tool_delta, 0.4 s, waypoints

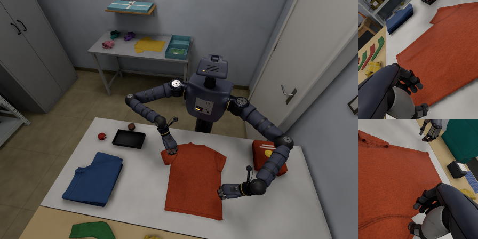R -31 986 541, 0 100 0, 57 1 -82, 26, tips 15 26 124, 21 67 125, 4 68 125, -13 68 122, -27 70 109. L 286 1002 272, 0 100 0, 99 0 -12, 30, tips 15 -24 124, 21 -69 126, 4 -69 125, -13 -69 122, -27 -72 109. Base. Camera 1908, 1 78 63, 100 -2 0

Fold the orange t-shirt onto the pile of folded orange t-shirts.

R567548499499500508501t500500500i500500500m500500500r501501501l500500500 L478501508501499496501t500500500i500500500m500500500r500500500l500500500
